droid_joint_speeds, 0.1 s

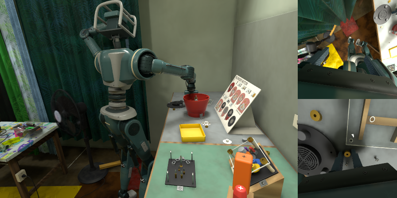R joints 73 20 -99 51 -93 68 -2, 579 -178 13, 0 1 -100, 57 -82 -1, 26. L joints 6 131 41 114 -31 104 -133, 247 252 523, 0 0 -100, 0 -100 0, 110. Torso joints 470. Base. Camera -626 -987 541, 63 71 -30, 73 -68 -8

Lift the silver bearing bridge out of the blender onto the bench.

[0.23, 0.22, 0.03, 0.43, 0.02, 0.21, 0.17, 0.77, 0.00, 0.00, 0.00, 0.00, 0.00, 0.00, 0.00, 0.00, 0.000, 0.000, 0.000, 0.00]
